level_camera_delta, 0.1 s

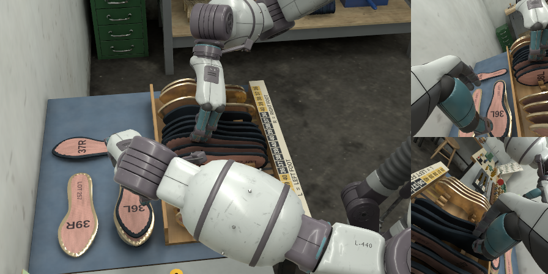R -5 888 1039, -25 96 -11, 9 -9 -99, 7, tips 21 41 153, 30 67 156, 6 69 154. L -138 839 838, -5 97 25, 47 24 -85, 81, tips 22 -7 153, 30 -109 155, 6 -109 154. Base. Camera 993, 0 66 75, 100 -1 0

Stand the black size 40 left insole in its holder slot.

R500497499500500500515t501492500i500512499m500509500 L496507516496481497501t500500500i500500500m500501500 B500500500
